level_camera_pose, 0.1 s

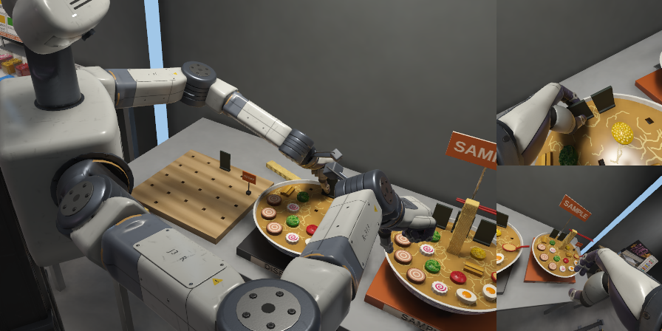R 308 577 614, 18 98 11, 85 -21 49, 35, tips 15 22 125, 24 71 125, 7 71 125, -10 40 66, -22 39 60. L 262 769 1033, 25 96 -8, -54 7 -84, 1, tips 15 -40 123, 23 -56 125, 6 -56 125, -10 -43 56, -22 -42 51. Base. Camera 888, 2 56 83, 100 -3 0
R577644403518598511585479549035t500500500i500500500m500500500r500500500l500500500 L565692508525596492446507416001t500500500i500500500m500500500r500500500l500500500 B500500500

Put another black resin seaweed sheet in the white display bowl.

Ri500499500 L565692508525597492446507416006t500503500i500496500m499496500
